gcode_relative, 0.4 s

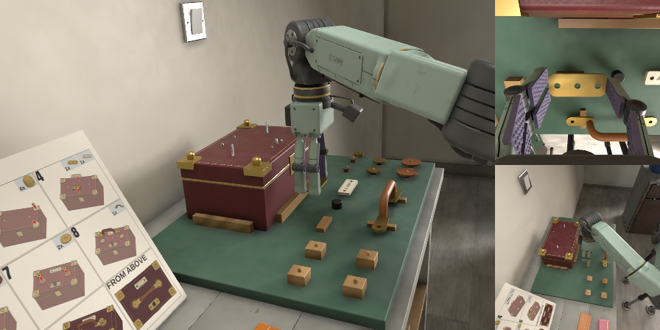R 623 127 911, 0 0 -100, 4 -100 0, 67. Camera 333 851 1223, 48 -81 -34, -87 -48 -8

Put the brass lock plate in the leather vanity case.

G91 G1 X53.4 Y-33.0 Z60.5 A0.0 B0.0 C0.0 S57.7
